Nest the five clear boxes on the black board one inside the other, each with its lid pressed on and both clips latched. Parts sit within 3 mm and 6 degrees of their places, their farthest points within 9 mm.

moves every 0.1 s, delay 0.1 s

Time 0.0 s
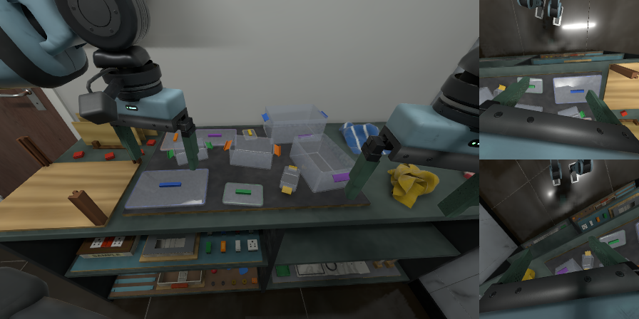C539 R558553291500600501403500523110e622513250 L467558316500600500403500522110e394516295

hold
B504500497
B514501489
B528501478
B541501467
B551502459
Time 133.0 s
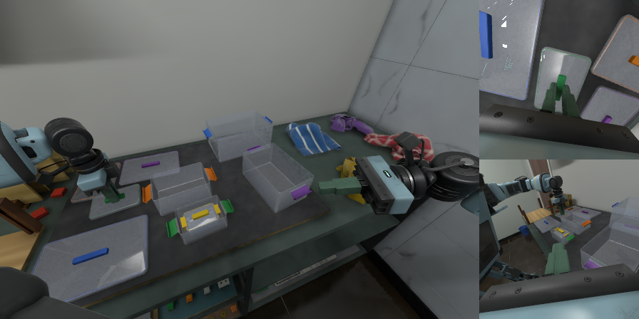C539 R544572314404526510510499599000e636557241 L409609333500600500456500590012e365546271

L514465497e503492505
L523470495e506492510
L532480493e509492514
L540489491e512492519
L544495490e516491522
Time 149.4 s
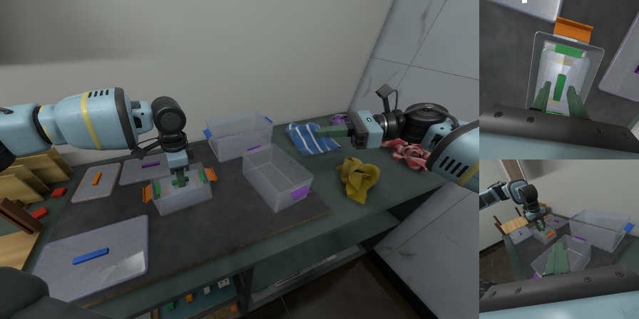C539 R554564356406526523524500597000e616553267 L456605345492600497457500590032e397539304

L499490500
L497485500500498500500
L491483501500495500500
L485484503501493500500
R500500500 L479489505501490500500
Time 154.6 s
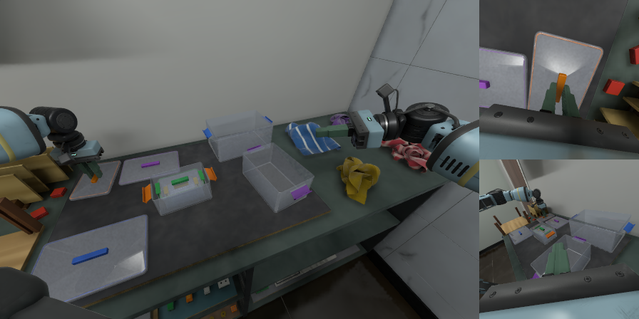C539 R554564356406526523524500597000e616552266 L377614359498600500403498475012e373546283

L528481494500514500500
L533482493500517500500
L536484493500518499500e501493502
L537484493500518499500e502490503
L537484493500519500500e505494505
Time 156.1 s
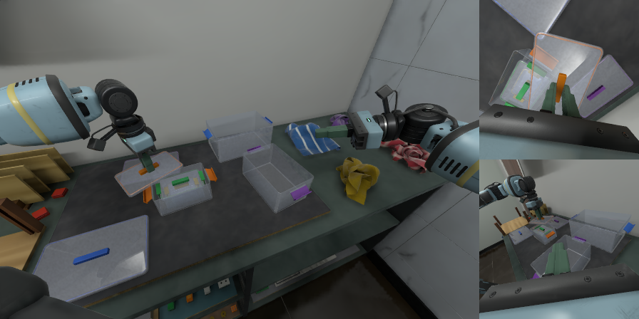C539 R554565356406526523524500597000e616553267 L435596349500600500428500569012e381538292

L536500493500518499500e517497514
L534500493500517499500e517497513
L529501494500514500500
L522503496500511500500
L514503498500507500500
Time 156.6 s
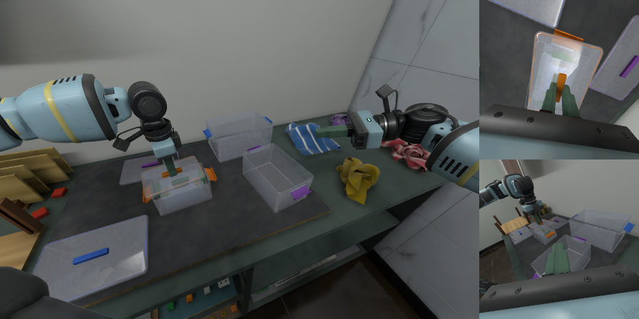C539 R554564356406526523524500597000e616553267 L453596346500600500453500588012e390537299

L507502499500504500500
hold
L500501500
hold
hold
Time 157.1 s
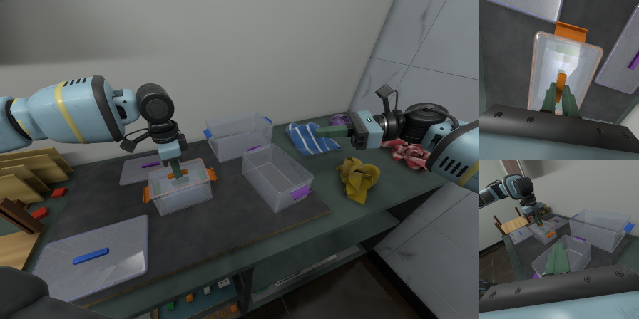C539 R554564356406526523524500597000e616553267 L456597345500600500458500591012e393537301

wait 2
L501502500
L501505500
L500508500
L500509500
L500510500
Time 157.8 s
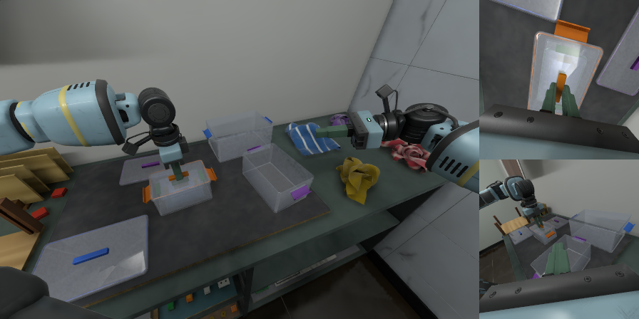C539 R554564356406526523524500597000e616553267 L456600345500600500458500591012e393538301

L500510499
L500509499
L500509500
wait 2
L500508500
L500505500
L500499500
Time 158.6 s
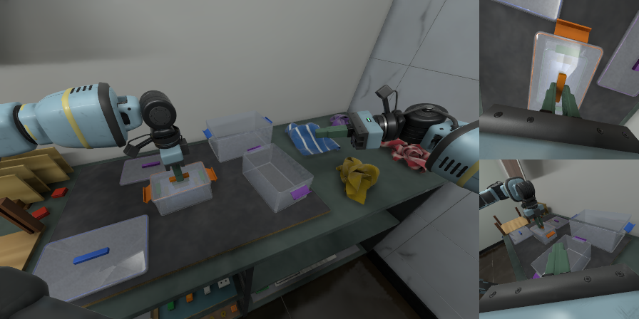C539 R554565356406526523524500597000e616553267 L456601346500600500458500591012e393539302

L500491499
L501479498500498500500e500489499
L502472496500496500500e502484498
L504472494500493500500
L505475491500489500500
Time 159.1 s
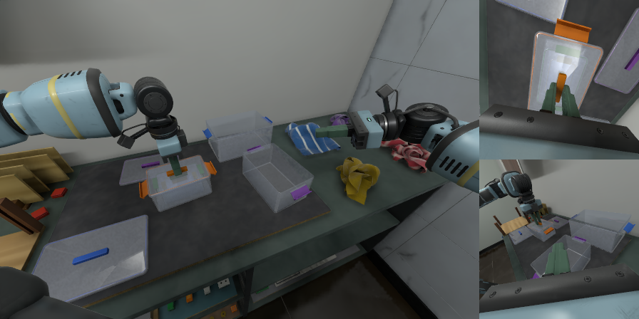C539 R554564356406526523524500597000e616553267 L457592344500600500453500588012e393535301

R496501500500499500500 L507480489500486500500
R490502498500498500500 L507485487500484500500
R482504497500497500500 L508487486500483500500
R475505496500496500500 L508487486500482500500
R467507495500495500500 L508487486500482500500
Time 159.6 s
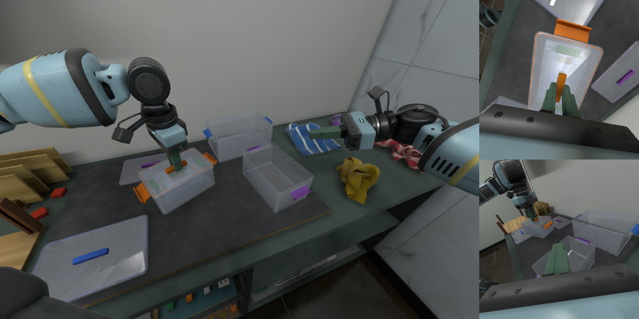C539 R548565355406526520520500598000e615553268 L461582337500600500430500571012e393530300

R461508494500495500500 L509487485500483500500
R457509493500494500500 L509488485500483500500
R457509493500493500500 L508488486500482500500e502489498
R456508493500493500500 L508488486500482499500e502487497
R456508493500494500500 L508487486500483500500e502489498
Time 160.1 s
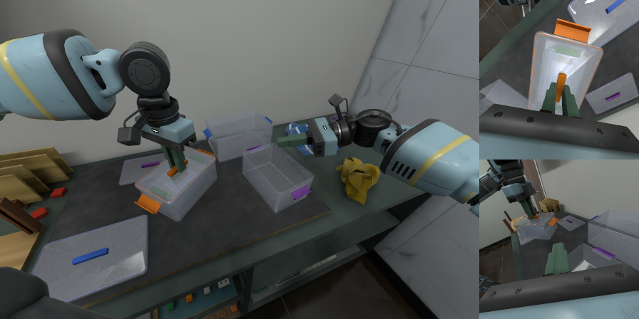C539 R526570351404526509509500600000e607556273 L466575330500600501410499543012e394526300

R455509493500494500500 L508487485500483500500
R456510494500493499500 L508487485500482500500
R459509494500494499500 L508488486500482500500
R461508494500496500500e476502510 L508488487500483500500
R467507496500497501500e478501508 L507489487500485499500
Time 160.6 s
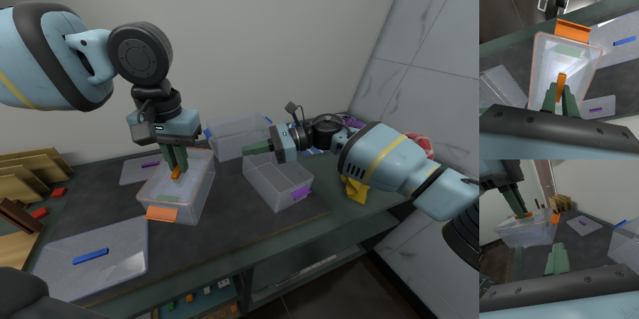C539 R502575347404527497497500600000e592559280 L470569322500600501401499511012e396520299

R475505497500497500500e481502506 L506491490500488499500
R483504498e488502503 L504494493500492500500
R490503499 L503496496500495500500
R496501500 L502497498
hold
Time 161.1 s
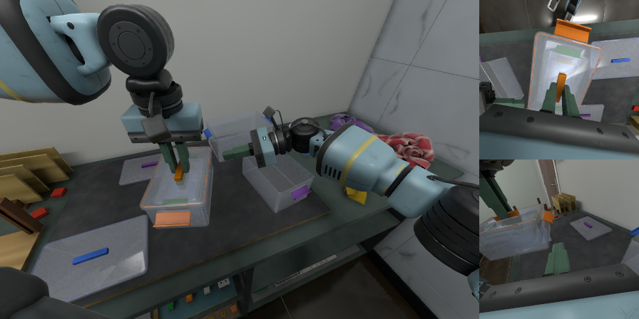C539 R491577346404527494494500600000e584560283 L473565318500600501400500493012e398517298

hold
R490499499
R479499498
R470499498
R468499498
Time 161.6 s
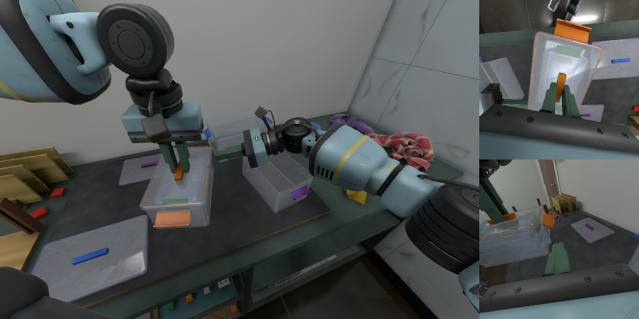C539 R485577346404527494494500600000e581560284 L473565318500600501400500493012e398517298

R471498497
R477497498
R487490501
R495482503
R500479505
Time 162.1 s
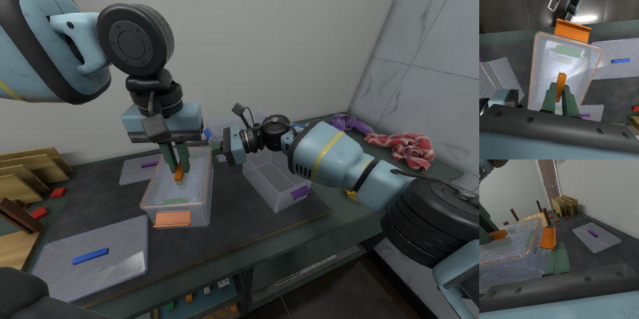C539 R473574345404527494494500600000e571558286 L473565318500600501400500493012e398517298

R499480504
R500482499
R501485492
R502488485e519491498
R502492480e522492497
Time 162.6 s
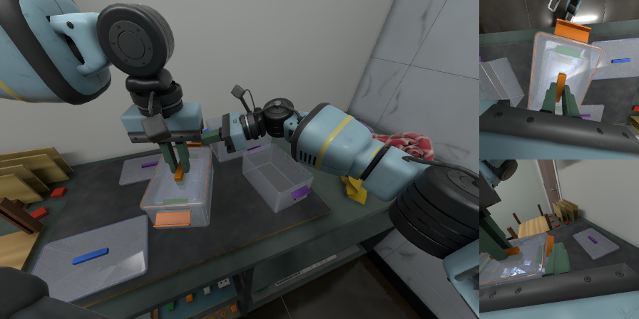C539 R473564344404527494494500600000e572553286 L473565318500600501400500493012e398517298

R501493479
R499492478 L498501504500498501500
R497494481
R496497484
L498501510
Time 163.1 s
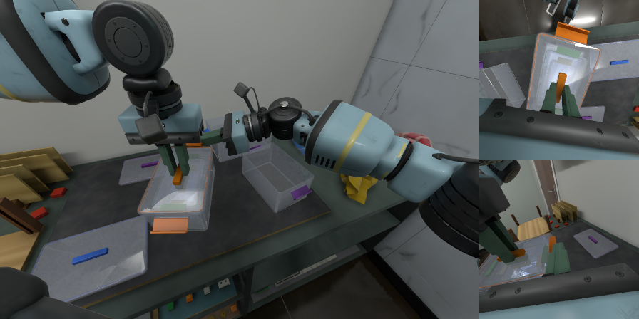C539 R474561340404527499499499600000e581550285 L473564315501600499400500496012e398517298

hold
hold
R496498482
R496497480
R495498480
hold
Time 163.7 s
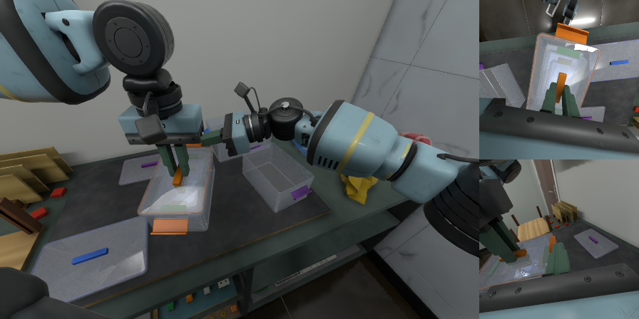C539 R475561339404527499499498600000e582549284 L473564315500600498400500497012e398517298

hold
hold
R495499488
R495499492
R496500499
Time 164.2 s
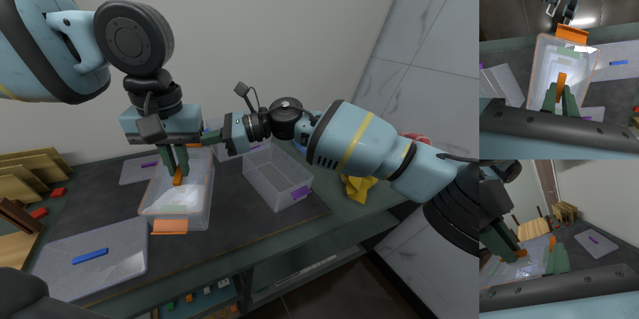C539 R474561339404527499498498600000e582549285 L473564315500600498400500496012e398517298

R497500504
R501501511
R507502516
R523504518
R535505515
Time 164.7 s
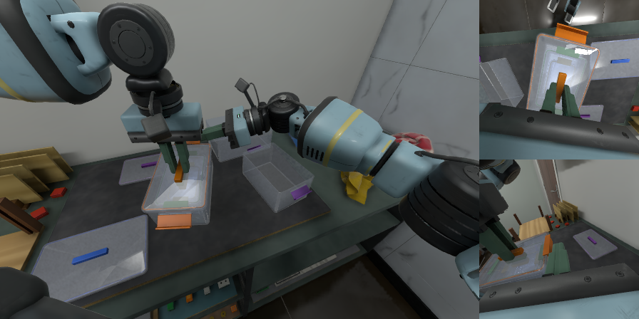C539 R476561345404527494494500600000e575550286 L473565317500600501400500493012e398517298

R540508506 L501499501
R534511493 L500499503
R521515475e540507488 L500499508
R508517460e543509483 L499499514
R503519452e540510482 L499500520
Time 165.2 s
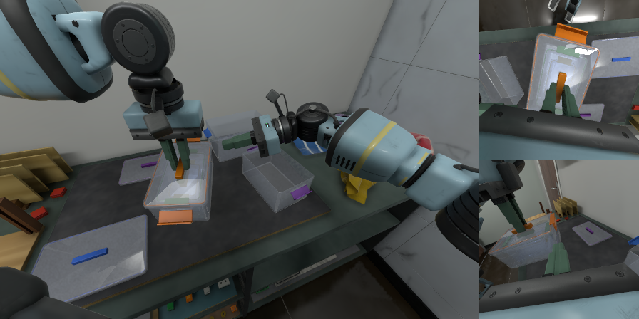C539 R492567341404527494494500600000e588554282 L473565320500600500400500493012e398517299

R502520450e536509481 L499500525
R502521450e532508481 L499500526
R501519451e527507482 L499499523
R496518456e518507487 L499499517
R489513465e508504494 L499499510
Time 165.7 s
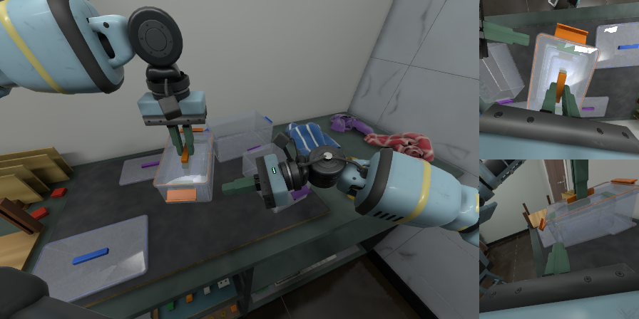C539 R493579314404527495494500600000e607559272 L472565333500600500400500493012e401519301

R474507482e489500508 L499499505
R461501499e472497519 L500499502
R461498506
R470497505
R485490500
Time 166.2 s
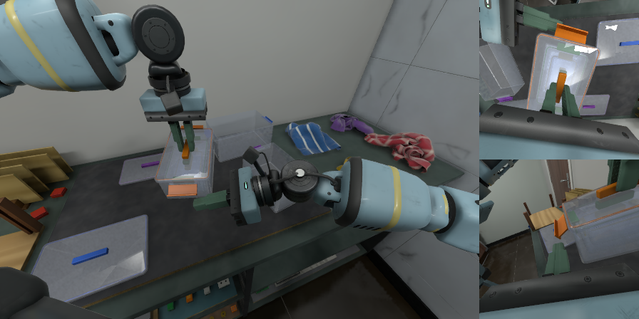C539 R477581309404527494494500600000e600559277 L472565335500600501400500493012e403519302

R496483495
R501480493
R501480494
R500482498
R499483505
